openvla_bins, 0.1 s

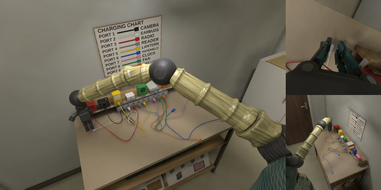R -333 194 1033, 5 77 64, -47 -55 69, 21. Base. Camera 852, -5 -76 -64

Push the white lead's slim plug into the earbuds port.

128 132 131 128 128 128 48 128 128 128
